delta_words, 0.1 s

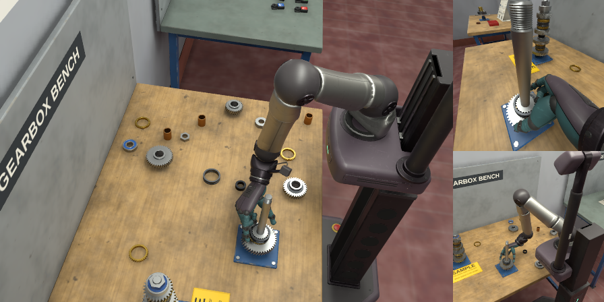R 168 1143 679, 34 82 -46, -80 0 -60, 58, tips 15 -4 124, 15 95 126, 6 44 74, -10 40 66, -21 39 59. Base. Camera 1236, 5 76 65, 100 -6 0

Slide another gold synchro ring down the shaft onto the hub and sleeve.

R left 12 up 29 away 18 close 13t500511495i500493495m500499500r500500500l500500500
